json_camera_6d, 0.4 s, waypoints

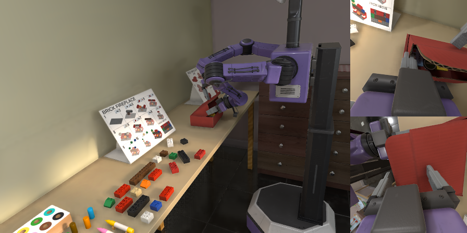R 251 -135 1537, 34 94 -10, -76 34 56, 94. L 207 -27 1487, -75 38 55, 41 -38 83, 2. Base. Camera 624, -10 -93 -36
{"right": {"position": [0.251, -0.135, 1.537], "rotation": [-0.557, 0.111, -0.823, -0.758, 0.337, 0.559], "gripper": 0.094}, "left": {"position": [0.207, -0.027, 1.487], "rotation": [-0.523, -0.842, -0.130, 0.412, -0.384, 0.826], "gripper": 0.002}, "base": [0.000, 0.000, 0.000]}

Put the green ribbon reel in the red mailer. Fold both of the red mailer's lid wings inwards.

{"right": {"position": [0.249, -0.134, 1.542], "rotation": [-0.551, 0.114, -0.827, -0.747, 0.374, 0.550], "gripper": 0.093}, "left": {"position": [0.207, -0.027, 1.487], "rotation": [-0.526, -0.840, -0.131, 0.411, -0.386, 0.826], "gripper": 0.020}, "base": [0.000, 0.000, 0.000]}
